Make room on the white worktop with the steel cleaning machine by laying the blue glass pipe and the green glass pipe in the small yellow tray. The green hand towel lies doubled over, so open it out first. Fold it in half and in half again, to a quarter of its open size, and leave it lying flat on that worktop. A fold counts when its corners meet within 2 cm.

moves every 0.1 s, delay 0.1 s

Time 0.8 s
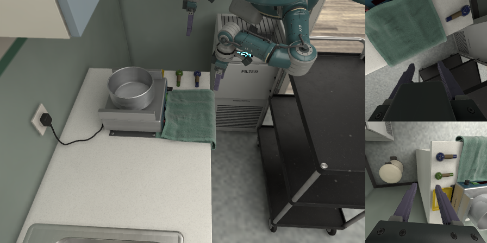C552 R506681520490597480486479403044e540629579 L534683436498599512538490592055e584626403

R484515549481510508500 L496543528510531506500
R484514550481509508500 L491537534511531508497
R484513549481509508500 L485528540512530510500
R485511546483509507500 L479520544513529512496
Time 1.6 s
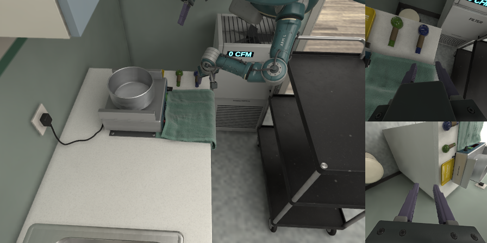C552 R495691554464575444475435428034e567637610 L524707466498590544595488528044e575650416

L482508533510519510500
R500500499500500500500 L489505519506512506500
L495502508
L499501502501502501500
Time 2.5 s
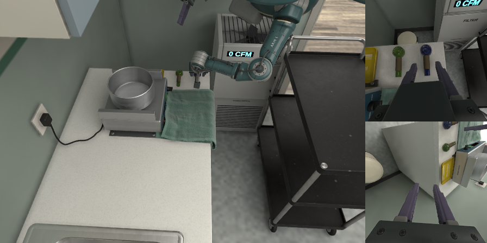C552 R495691555463574444475434429034e567637610 L516710480501582558600500498044e567657426

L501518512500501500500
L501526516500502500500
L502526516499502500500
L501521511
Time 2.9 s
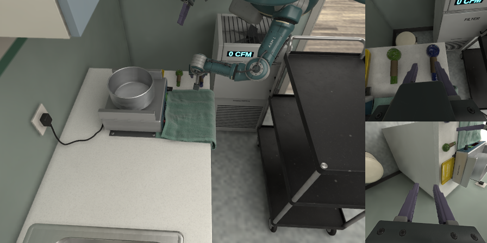C552 R495691555463574444475434429034e567637610 L516718485503582558600500496040e566660430

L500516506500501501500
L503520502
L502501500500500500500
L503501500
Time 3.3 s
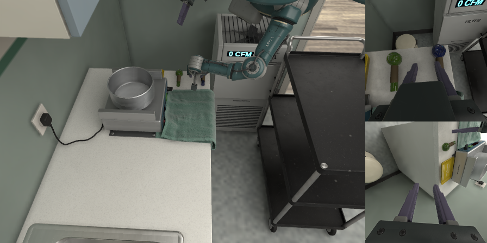C552 R494691554463574444475434429034e567637610 L515719488504580560600499495039e564661433

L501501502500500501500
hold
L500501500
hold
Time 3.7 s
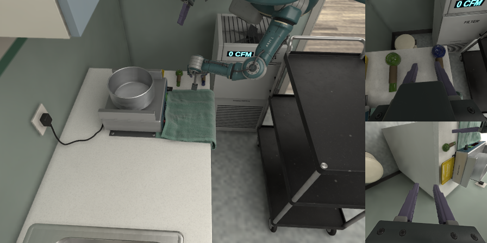C552 R495691555463574444475434429034e567637610 L516719488504580560600498495040e564661433

L500500499
L500498499499500501500
L502495498498501502500
L504491497497501502500
L510492498498501501500
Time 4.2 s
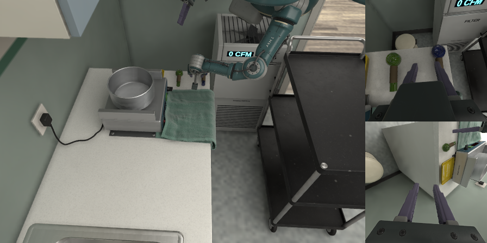C552 R495691555463574444475434429034e567637610 L516719488503581559600500494040e565661433

L516496499499501501500
R500500500 L519504501
L516511503
L510515505
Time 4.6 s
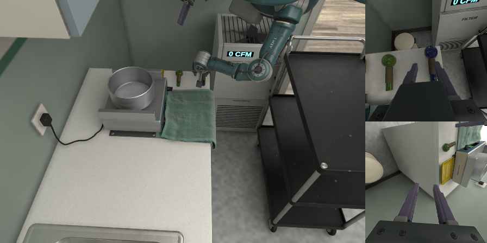C552 R495691555463574444475434429034e567637610 L521717488503582557600501493040e569660429

L505516505
L502514504
L501512503
L500508502
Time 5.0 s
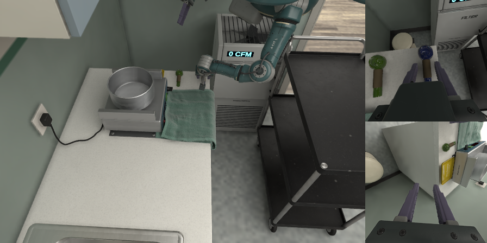C552 R495691555463574444475434429034e567637610 L524723489503582557600501493040e571662431

L500505502
hold
hold
L500505502499500501494
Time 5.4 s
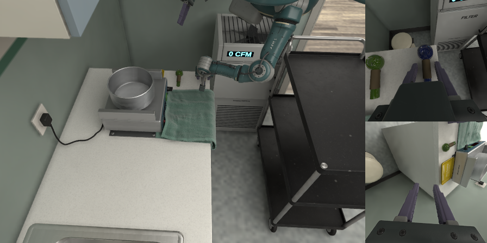C552 R495691554463574444475434429034e567637610 L524724490504582557600500493040e570663431

hold
hold
hold
L499504502500499501494
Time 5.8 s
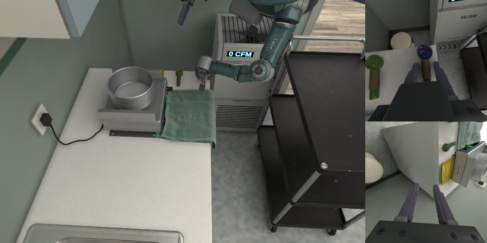C552 R495691554463574444475434429034e567637610 L525724490504582557600500493035e570663431

hold
L498504502500499501494
hold
L499505502500500501494
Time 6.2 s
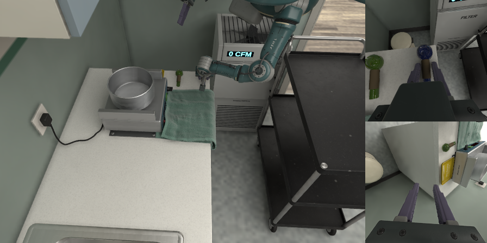C552 R495691554463574444475434429034e567637610 L524724490504582557600500493026e570663431

hold
L499505502500500501494
hold
L498505502499499501494
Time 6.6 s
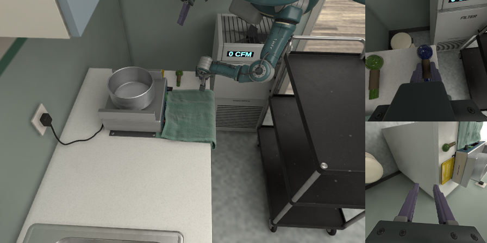C552 R495691554463574444475434429034e567637610 L525724490504582557600500493018e570663431

hold
L498504502
L498502502
L498501502
L499501502500500501500
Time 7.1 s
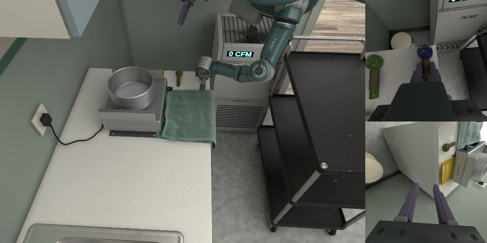C552 R495691554463574444475434429034e567637610 L524724490504582557600500493017e571663431

L500500501
hold
hold
hold
L500497500
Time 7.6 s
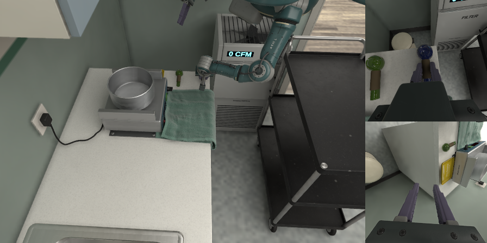C552 R495691555463574444475434429034e567637610 L524724490503582557600501493017e571663431

L500492500
L499481500
L497471500500497500500
L488468501500490500500
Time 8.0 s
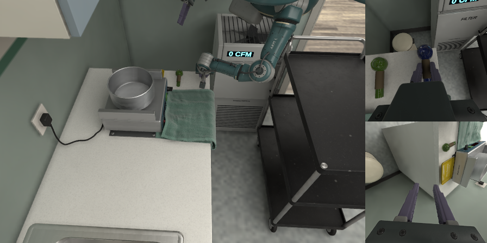C552 R495691555463574444475434429034e567637610 L524719490503582557600501493017e571662430

L478472504500483500500
L465479506501475500500
L458483506501469500500
L455487505501465500500
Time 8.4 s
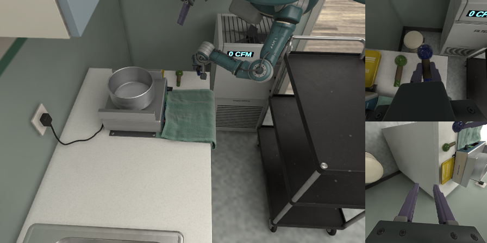C552 R495691555463574444475434429034e567637610 L514709492488582556598501520017e569660429

L454487505500464501500
L454487505500464501500
L455487504501464501500
L456487503501465501500
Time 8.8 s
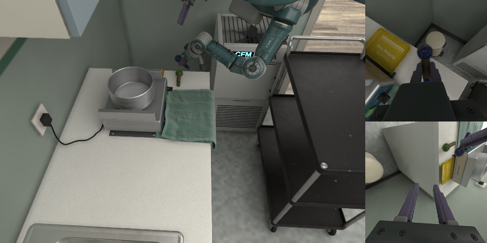C552 R495691555463574444475434429034e567637610 L498704494466582546581501559017e565663437

L457488503500465500500
L457487503500465500500
L457487502500464500500
L457488501500464501500
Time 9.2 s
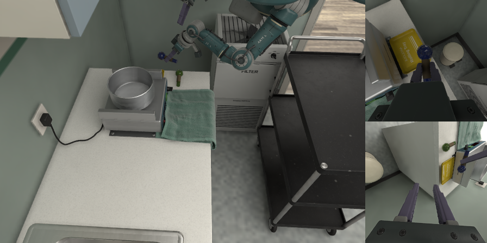C552 R495691555463574444475434429034e567637610 L478699495447582522539501592017e557664451

L458488501500465501500
L463488502500468501500
L468489502501471500500
L477493501500479500500
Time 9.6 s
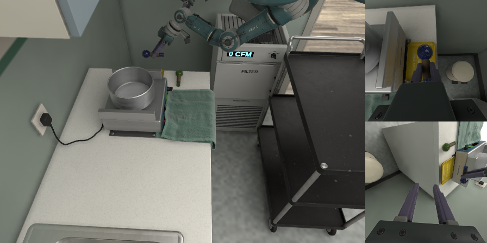C552 R495691555463574444475434429034e567637610 L464694496442581499498500600017e546655469

L487496500500488500500
L495499500500495500500
hold
hold
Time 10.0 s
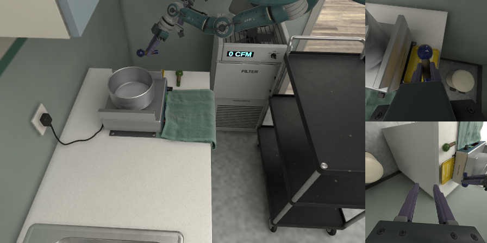C552 R495691555463574444475434429034e567637610 L458692496443581487477500597017e541645477

hold
R500501500 L500501500
R500506500e500506500 L500506500e501506500
R500514500e500514500 L500514500e501515500
R500523500e500522500 L500523500e501523500
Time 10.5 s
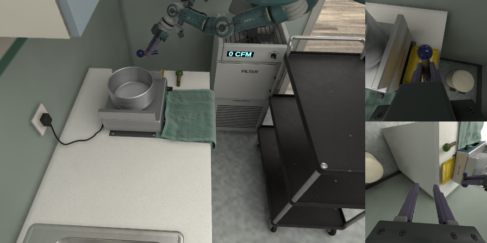C552 R495692555463574444475434429034e567638610 L457694496443581487477500597017e540645478

R500528500e500526499 L500528500e501525500
R500528500e500526499 L500528500e501524500
R500526500e500524499 L500526500e501523500
R500524500e500523500 L500523500e500523500
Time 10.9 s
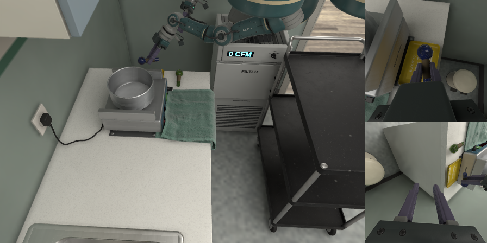C552 R495702555463574444475434429034e567647609 L458703496443581487477500597017e541655478

R500523500e500523500 L500522500e500523500
R500522500e500523500 L499522500e500523500
R500519500e500522501 L499519499e500523499
R500512500e500516501 L500512500e500519499
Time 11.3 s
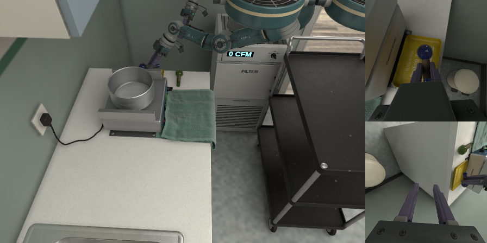C552 R495712555463574444475434429034e567657609 L457714496443581487477500597017e541664478

hold
hold
hold
hold
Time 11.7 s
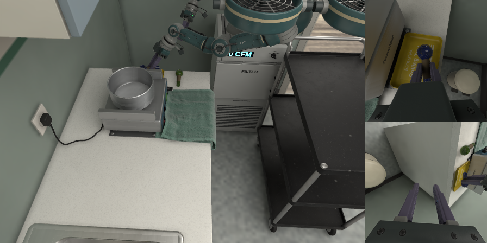C552 R495714555463574444475434429034e567661610 L458716496443581487477500597017e541669478

hold
R500501500 L499503500
L498506500
L496511500
L496514500
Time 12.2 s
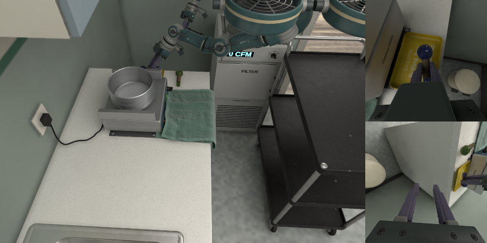C552 R495714555463574444475434429034e567661610 L457717496443581487477500597017e540668478

L497514500
L499510501
L500506500
L500503500
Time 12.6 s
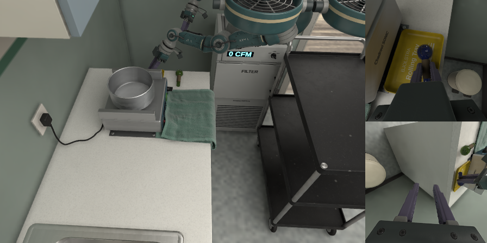C552 R495714555463574444475434429034e567661610 L456722496443581487477500597017e540665480

hold
hold
hold
L499500500500500499512
hold
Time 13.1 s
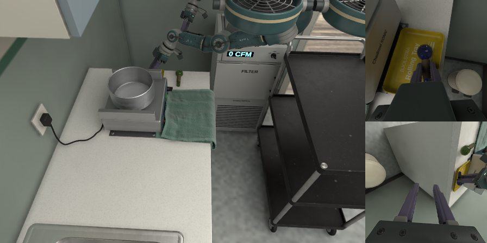C552 R495714555463574444475434429034e567661610 L456723496443581487477500597017e540665480

hold
hold
hold
hold
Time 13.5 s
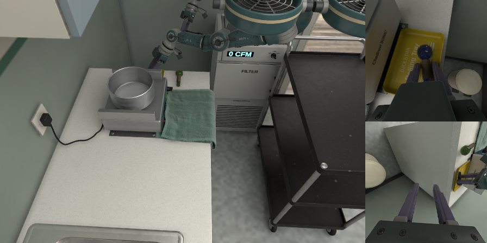C552 R495714555463574444475434429034e567661610 L456723496444582487477500597029e539664481

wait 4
L501497501
L502493501500500500503
L505482501
L510473501500502500505
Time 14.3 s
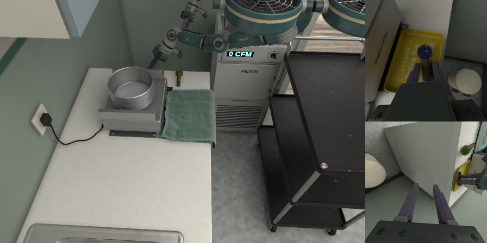C552 R495714555463574444475434429034e567661610 L456722496444582487477500597029e539665480

L516471500499508500500
L521477498498515498507
L527486495497523497500
L532493493497530497500
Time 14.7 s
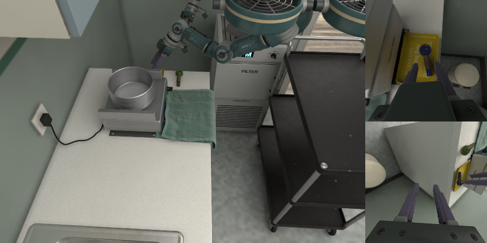C552 R495714555463574444475434429034e567661610 L463710496444582493491502600038e543674474

L535498491496533496500
L536499491496534496504
L533500492496535496500
L530501493496535497500
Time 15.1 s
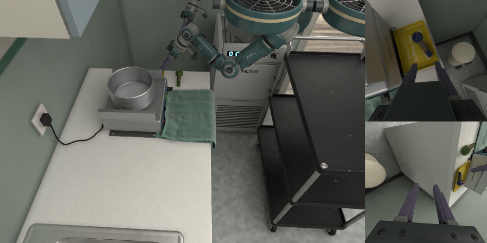C552 R495714555463574444475434429034e567661610 L477709493449585513535506593042e549682461

L523503494497535498500
L518505494498535498500
L514505494499534499500
L513506494499534499503
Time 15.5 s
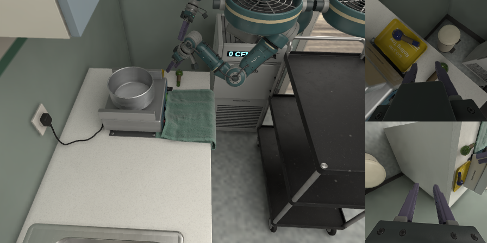C552 R495714555463574444475434429034e567661610 L485710490460587530571508570042e552683449

L513506493499534499500
L513506493498534500500
L512505493498532500500
L512505494499529500500
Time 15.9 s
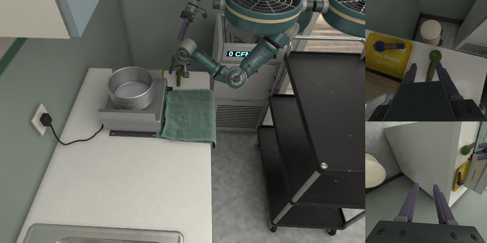C552 R495714555463574444475434429034e567661610 L491713487480588544596509525045e551680442

L508503495499520499500
L505502497499511500500
L502501499500505500500
hold
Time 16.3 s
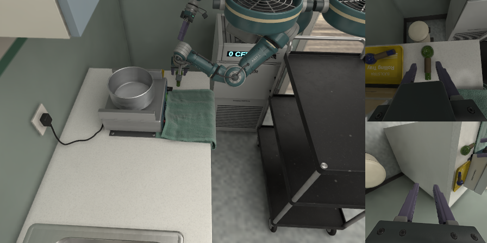C552 R495714555463574444475434429034e567661610 L494714486492588546600509501045e549676440

L500500500500500500500
hold
hold
L500503501500500500495
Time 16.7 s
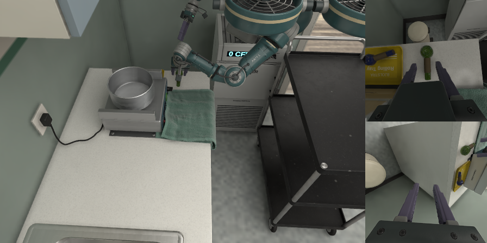C552 R495714555463574444475434429034e567661610 L494714486492588546600509500045e549676440

L500506503
L500512506500501500500
L500516508
L500517507500501500500
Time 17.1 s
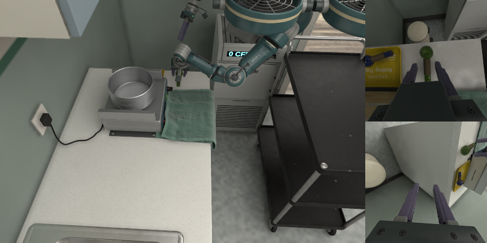C552 R495714555463574444475434429034e567661610 L494717487493588546600509499040e549677441

L499514504
L499511502
L499509503
L500506502
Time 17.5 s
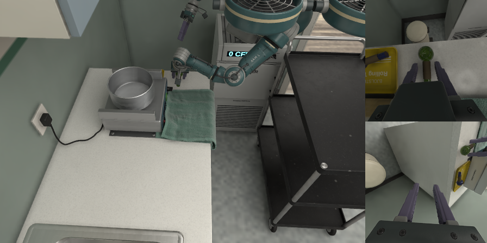C552 R495714555463574444475434429034e567661610 L494722489493588546600509499040e550678443

L500503501
hold
L500501500
L500500500500500500494
L500500500
hold
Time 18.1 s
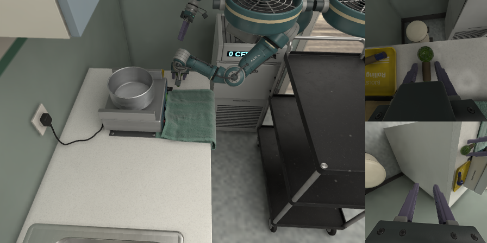C552 R495714555463574444475434429034e567661610 L494724489493588546600509499040e550679444

hold
L500500500500500500494
L500500500500500500494
L500500500500500500494
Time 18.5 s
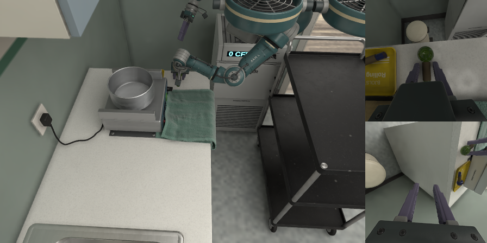C552 R495714555463574444475434429034e567661610 L494724489493588546600509499031e550679444

L500500500500500500494
L500500500500500500494
L500500500500500500494
hold
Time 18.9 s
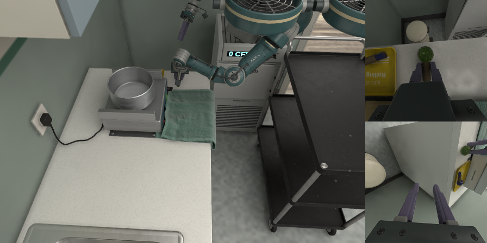C552 R495714555463574444475434429034e567661610 L494724489493588546600509499019e550679444

L500501500500500500494
hold
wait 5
L500498500
L500493500
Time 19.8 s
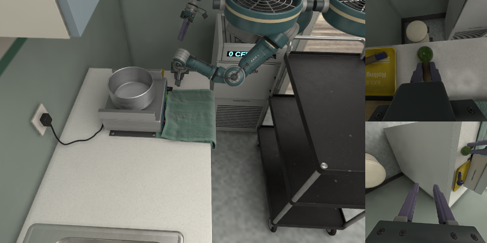C552 R495714555463574444475434429034e567661610 L494724489493588547600509499017e550679444

L500480500
L499471500500497500500
L495470501500490500500
L491478502500482500500
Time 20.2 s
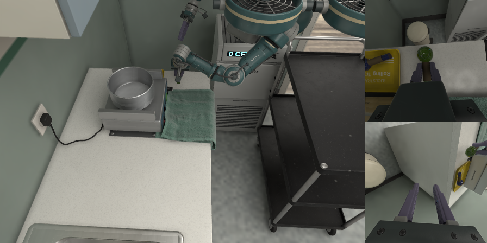C552 R495714555463574444475434429034e567661610 L494717489492588546600509500017e549677443

L486487503500474500500
L484494502500468500500
L483498502501466500500
L483498501501465500500
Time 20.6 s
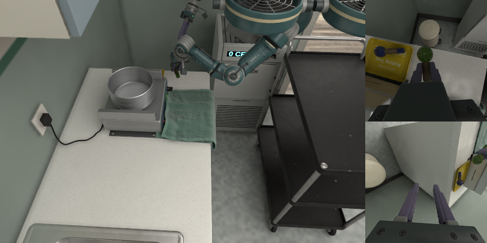C552 R495714555463574444475434429034e567661610 L489711490478589541594509532017e549678444

L482498501501465500500
L480499500500464500500
L478499499500464500500
L476499497500464501500
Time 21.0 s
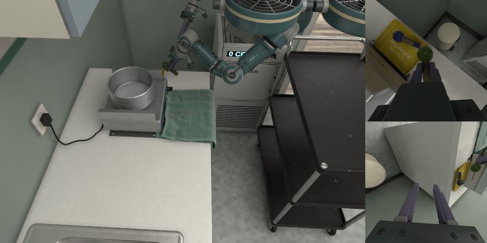C552 R495714555463574444475434429034e567661610 L482710490461588526568508573017e549680450

L475499496500464501500
L475500495500465500500
L475499495500465500500
L475500496500465501500
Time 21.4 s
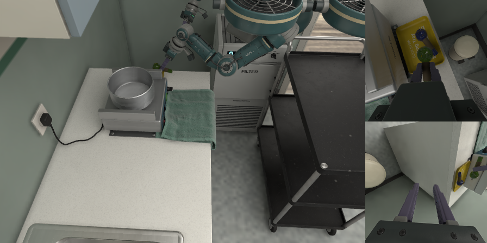C552 R495714555463574444475434429034e567661610 L473710489453588508532508594017e544677460

L477505496500468501500
L478510496500473500500
L483518496500482500500
L487523497500491501500
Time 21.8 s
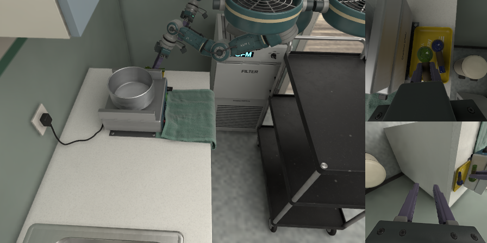C552 R495714555463574444475434429034e567661610 L464711488455588486487509599017e538667472

L492525497
L495519498501499500500
L498512499
L500506500
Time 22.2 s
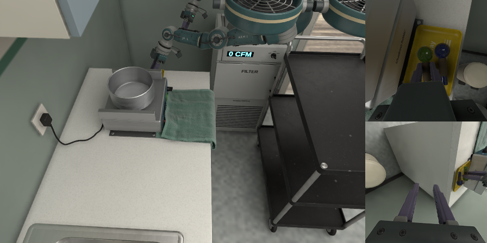C552 R495714555463574444475434429034e567661610 L459721486457588481474509596017e536658479

hold
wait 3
L500500500500500500512
hold
hold
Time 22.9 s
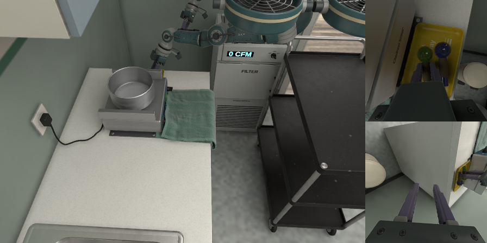C552 R495714555463574444475434429034e567661610 L459722486457588481474508596017e536656480

hold
hold
hold
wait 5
L500498500
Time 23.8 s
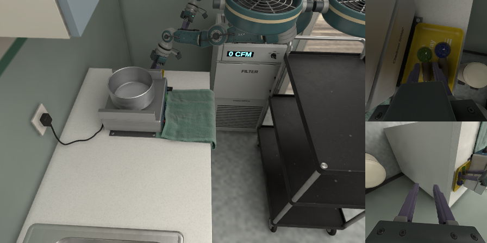C552 R495714555463574444475434429034e567661610 L459722486457588481474508596029e536656480

L501493501
L503484502
R500500499 L507475502
R500498496499503498500 L512473502
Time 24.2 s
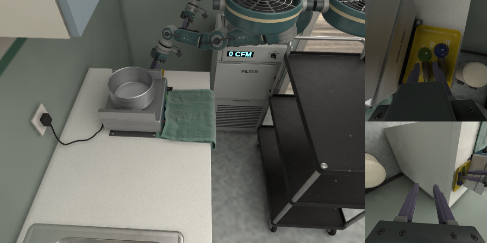C552 R495714555463574444475434429034e567661610 L459718487457588481474508596029e536660478

R501496490497508496500 L520477501501501500500
R502494485496511494500 L526481500502501501500
R503491478495516491500 L535485498502502501500
R502488471493522487500 L543488498503502501500
